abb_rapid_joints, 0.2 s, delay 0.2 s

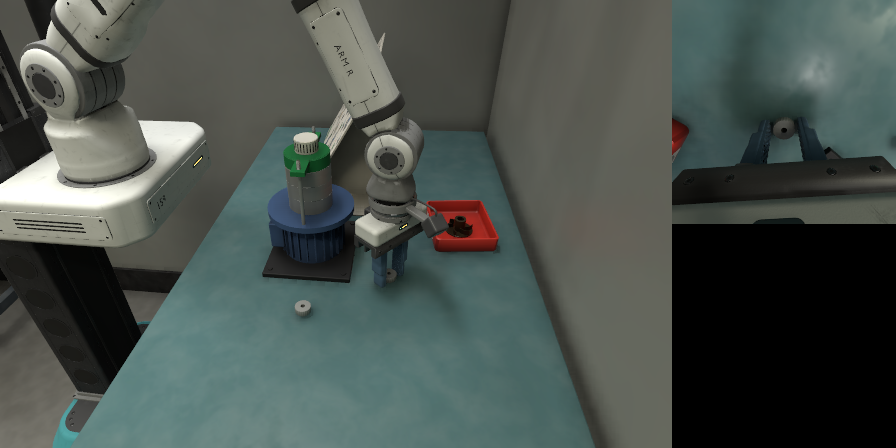R joints 10 47 106 0 27 -148, 573 -87 15, 0 0 -100, -66 -75 0, 31. Torso joints 496. Base. Camera 581 -628 491, -14 81 -57, 99 15 -3
MoveAbsJ [9.6,47.0,106.1,0.1,26.6,-148.0], vmax, fine, tool0;
g_MoveTo 31.4;
Set_torso [496.1];
Set_base [0.0,0.0,0.0];

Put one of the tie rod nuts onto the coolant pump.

MoveAbsJ [9.6,47.0,106.2,0.1,26.6,-148.0], vmax, fine, tool0;
g_MoveTo 0.4;
Set_base [0.1,0.0,0.0];
